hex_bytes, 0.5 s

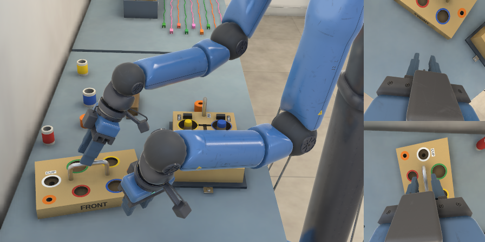R -202 726 923, -46 88 -13, -27 0 96, 35. L -70 713 744, -27 90 34, 79 1 62, 28. Base. Camera 827, 2 56 83, 100 -4 0

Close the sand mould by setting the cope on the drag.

7257FF98F7F17E8811FF2800800800800800800B40800800800
